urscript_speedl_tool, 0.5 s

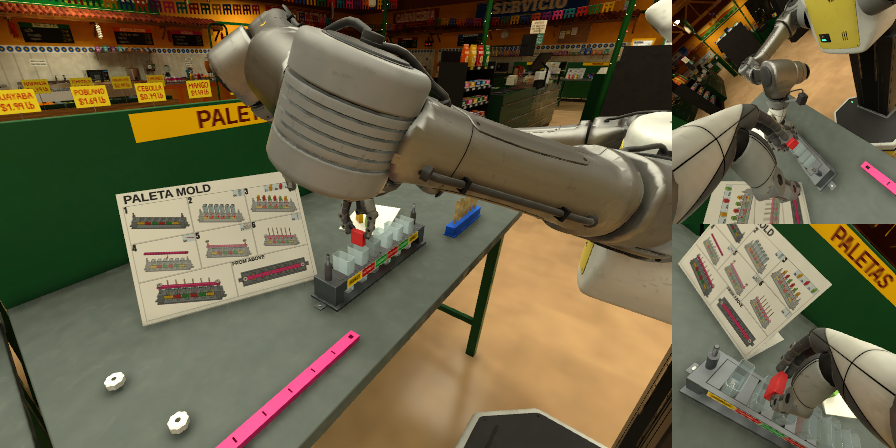R 51 378 732, 0 100 0, -75 0 67, 34, tips 14 24 134, 26 74 135, 7 74 136, -11 45 63. L -50 206 614, 0 100 0, -82 0 -58, 64, tips 12 -10 134, 26 -91 135, 7 -91 135, -11 -44 71. Base. Camera 1328, -1 44 90, 100 1 0

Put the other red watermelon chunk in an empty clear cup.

speedl(in_tool([0.001, 0.001, 0.018, 0.00, 0.00, 0.00]), a=5) # right
rq_move(208) # right
set_thumb([0.000, 0.000, 0.000]) # right
set_index([0.000, 0.000, 0.000]) # right
set_middle([0.000, 0.000, 0.000]) # right
set_ring([0.000, 0.000, 0.000]) # right
speedl(in_tool([0.000, 0.000, 0.000, 0.00, 0.00, 0.00]), a=5) # left
rq_move(95) # left
set_thumb([0.000, 0.000, 0.000]) # left
set_index([0.000, 0.000, 0.000]) # left
set_middle([0.000, 0.000, 0.000]) # left
set_ring([0.000, 0.000, 0.000]) # left
set_base([0.000, 0.000, 0.000])
